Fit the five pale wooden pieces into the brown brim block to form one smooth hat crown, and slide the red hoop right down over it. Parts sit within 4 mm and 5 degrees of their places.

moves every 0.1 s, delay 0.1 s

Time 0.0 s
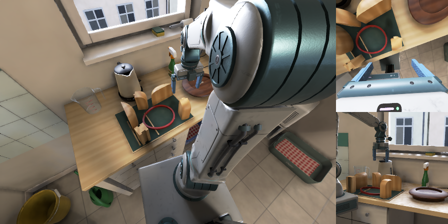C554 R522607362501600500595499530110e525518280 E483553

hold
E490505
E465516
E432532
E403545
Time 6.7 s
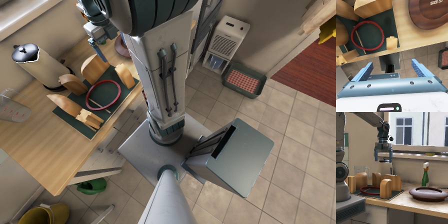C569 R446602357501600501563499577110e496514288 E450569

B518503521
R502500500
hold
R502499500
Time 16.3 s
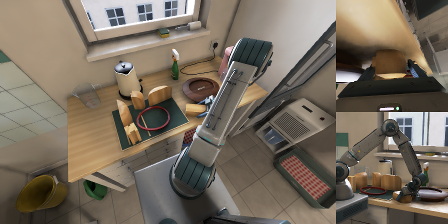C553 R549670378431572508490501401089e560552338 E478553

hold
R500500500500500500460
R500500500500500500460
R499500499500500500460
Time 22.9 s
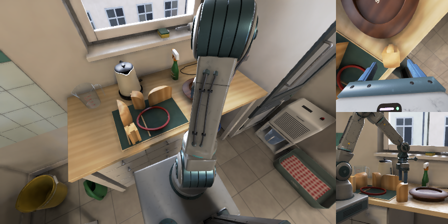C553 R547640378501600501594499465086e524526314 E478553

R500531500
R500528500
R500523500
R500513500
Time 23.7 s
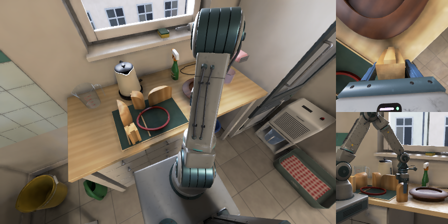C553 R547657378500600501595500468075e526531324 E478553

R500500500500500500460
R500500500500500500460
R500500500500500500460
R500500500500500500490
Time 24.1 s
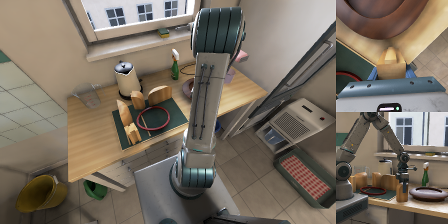C553 R547657378500600501595500468053e526531324 E478553

R500492500500500500490
R500477501500500500490
R500461505500502500500
R501450512500506501500
R502456525500513501500
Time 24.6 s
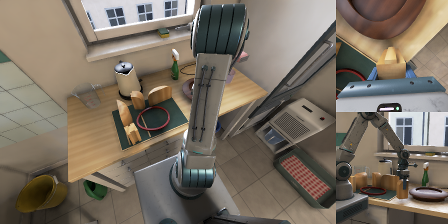C553 R547651378500600501595500467053e525529319 E478553

R503471541499521500500
R503488553499526500500
R503496559499529500500
R504499558500529500500
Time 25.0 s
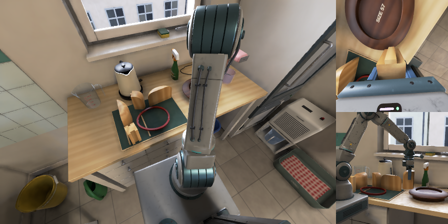C553 R548636394500600500582500443054e523531323 E478553

R504500557500529500500
R503502551501525500500
R502503538501519500500
R501502523501512500500
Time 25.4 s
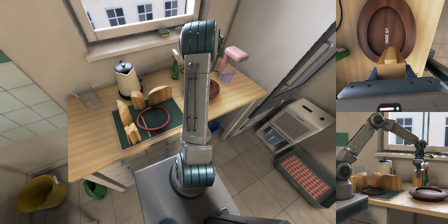C553 R550636416500600500554500416054e521543340 E478553

R501501510
R501500503
R500499500500500500500
hold
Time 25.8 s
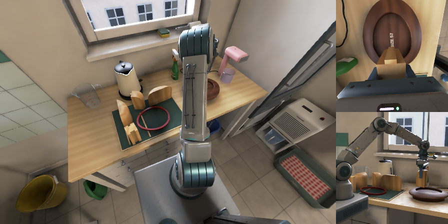C553 R550637423500600500544500410054e521548345 E478553

hold
hold
R502507498500499498500
R502515496
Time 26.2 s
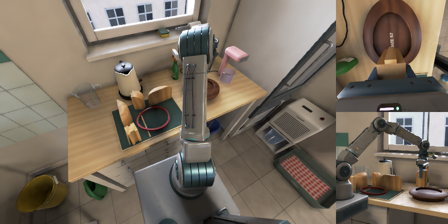C553 R550637423500600500544500410054e521548345 E478553

R501520496500499498500
R500519498
R499514499
R499508499
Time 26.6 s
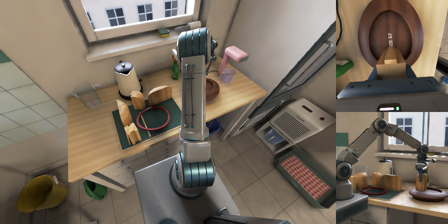C553 R550645422503600500545499411054e520549346 E478553

R499503499
hold
hold
R500500500500500501522
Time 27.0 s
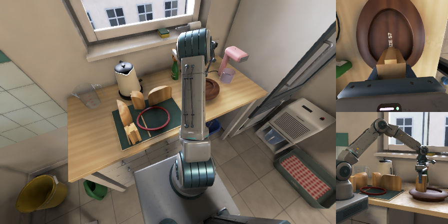C553 R550646422503600501545499411053e520550347 E478553

hold
hold
hold
R499497500
R500484500
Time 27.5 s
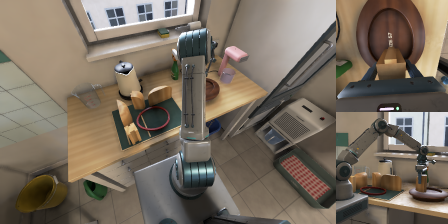C553 R550646422502600501545500411075e520550347 E478553

R499469500
R493457497500501500500
R484455494500502500500
R468469488500505500500
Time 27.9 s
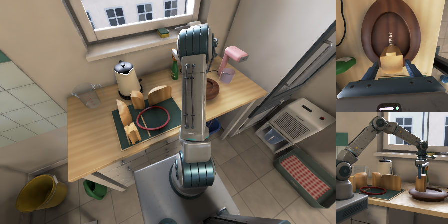C553 R549635421502600501545500411075e519546343 E478553

R453488483499507500500
R445502480499508500500
R444505480499509500500
R445506480500509500500
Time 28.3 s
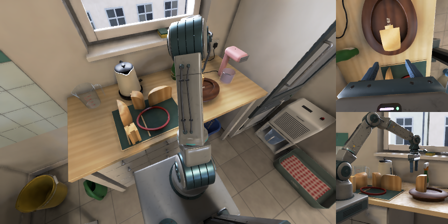C553 R535628416502600500538500408075e511539335 E478553

R445506480500509500500
R445507479500508500500
R445506480500508500500
R445506480499508500500
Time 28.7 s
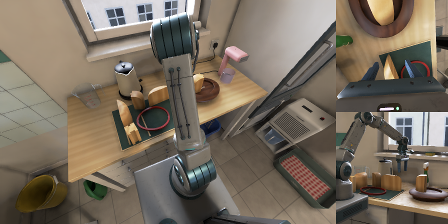C553 R512630408502600501526500404075e502535327 E478553

R445506480499509501500
R445506480500509501500
R445506480500508500500
R444506480500506500500
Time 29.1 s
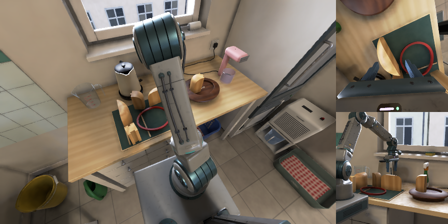C553 R487633399502600500513500401075e494534321 E478553

R445507480499505500500
R446507480
R448507481
R458507485
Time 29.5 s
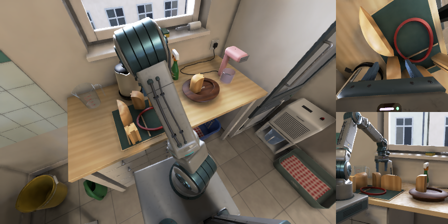C553 R464636391502600500506499400075e485536317 E478553

R472506490
R487504495
R495502498
hold
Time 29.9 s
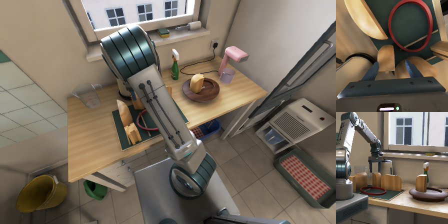C553 R451638386502600500506499400075e479538315 E478553

hold
hold
hold
R501506510501502501500
R502514518501504501500
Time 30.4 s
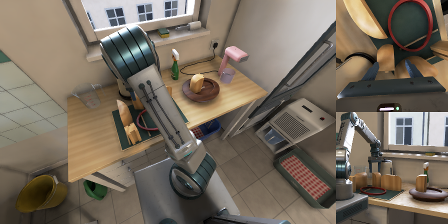C553 R451638386502600500506500400075e479538315 E478553

R502525515
R500530506
R500529500501501500500
R500524500
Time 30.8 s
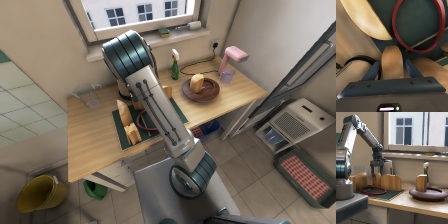C553 R452649391501600500502500400075e476543320 E478553

R500515500
hold
hold
hold
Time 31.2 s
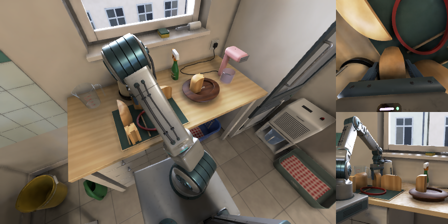C553 R451654391501600501501501400075e474545322 E478553

R501500500500500500460
R501500500500500500460
R500500500500500500460
R500500500500500500490
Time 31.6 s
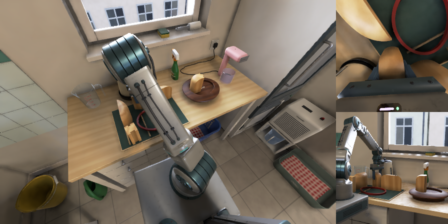C553 R452654391501600501501501400053e475545322 E478553

R500497500500500500490
R500484500500500500490
R500467501
R502451500500499500500
R503443500
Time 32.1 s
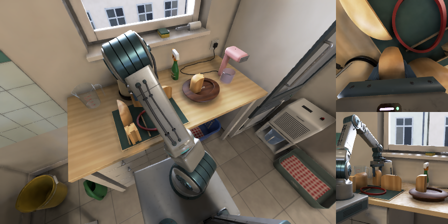C553 R452645391501600501501501400053e476543320 E478553

R504439502500499500500
R508442503500499500500
R524455508500497500500
R540470514500495500500
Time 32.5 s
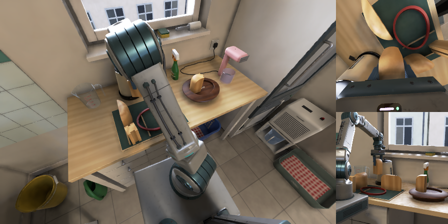C553 R454622392501600501503501400053e483535314 E478553

R552483519500493500500
R555490520500493500500
R556492520500493500500
R556492520500493500500
